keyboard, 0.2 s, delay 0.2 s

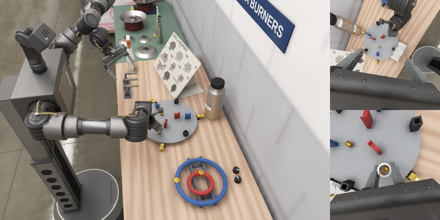R -48 1162 1005, 39 86 32, 64 -1 -77, 29. L -222 810 1091, 48 87 -14, -83 40 -39, 110. Base. Camera 2138, -1 71 70, 100 1 0

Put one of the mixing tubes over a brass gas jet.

R> f2 x29
